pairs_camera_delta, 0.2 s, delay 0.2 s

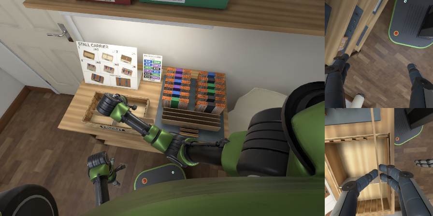R -207 42 808, 0 52 86, -16 85 -51, 0, tips 0 -9 145, 12 7 146, -12 7 147. L -278 375 840, -6 32 95, 35 90 -28, 126, tips 0 75 145, 12 -74 147, -12 -74 147. Base. Head -15 62. Camera 904, 0 -47 -88

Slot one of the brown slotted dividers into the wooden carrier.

R: position x=-75 y=-3 z=+11 rotation rx=-0.6 ry=-0.4 rz=+0.2 thumb thumb_x=+0 thumb_y=+8 thumb_z=-3 index index_x=+0 index_y=-7 index_z=-3 middle middle_x=+0 middle_y=-7 middle_z=-3 | L: position x=+0 y=+0 z=+0 rotation rx=+0.1 ry=+0.0 rz=+0.0 | base forward=+0 left=+0 turn_left=+0.0
